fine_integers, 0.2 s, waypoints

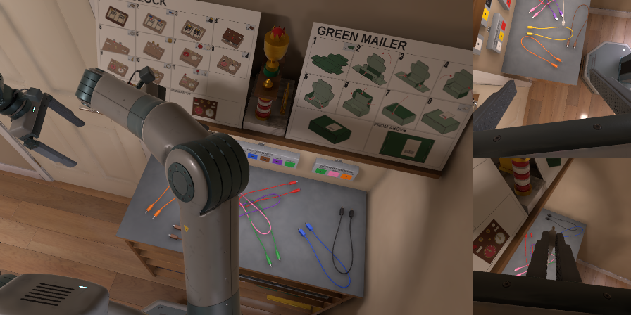R 540 -93 616, 22 -76 -61, -96 -27 0, 12. L 506 279 488, 12 -42 -90, -96 -29 1, 128. Base. Camera 81 -250 1285, 52 8 -85, 21 -98 4
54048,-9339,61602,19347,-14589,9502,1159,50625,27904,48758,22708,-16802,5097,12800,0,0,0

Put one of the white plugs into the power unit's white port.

54137,-4574,60349,19387,-14594,9496,14,50689,27829,48736,22709,-16806,5091,12800,-5,-1,0
